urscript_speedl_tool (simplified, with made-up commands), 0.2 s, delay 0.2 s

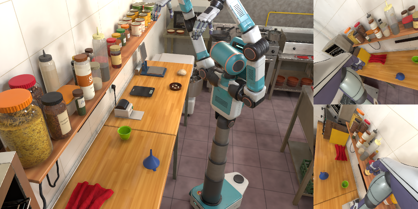R 37 464 1591, 1 100 -1, -85 0 -52, 93, tips 15 -10 122, 21 103 119, 4 105 123, -13 105 119, -28 101 98. L 227 459 1290, 0 100 0, 84 0 54, 93, tips 15 10 122, 21 -103 119, 4 -105 123, -13 -106 119, -28 -101 98. Camera 1347, 0 57 82, 100 0 0

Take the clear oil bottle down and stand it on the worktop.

right: speedl(in_tool([0.011, 0.185, 0.092, -0.08, 0.46, 0.54]), a=5)
right: rq_move(0)
right: set_thumb([0.000, 0.000, 0.000])
right: set_index([0.000, 0.000, 0.000])
right: set_middle([0.000, 0.000, 0.000])
right: set_ring([0.000, 0.000, 0.000])
right: set_little([0.000, 0.000, 0.000])
left: speedl(in_tool([0.000, 0.000, 0.000, 0.00, 0.00, 0.00]), a=5)
left: rq_move(0)
left: set_thumb([0.000, 0.000, 0.000])
left: set_index([0.000, 0.000, 0.000])
left: set_middle([0.000, 0.000, 0.000])
left: set_ring([0.000, 0.000, 0.000])
left: set_little([0.000, 0.000, 0.000])
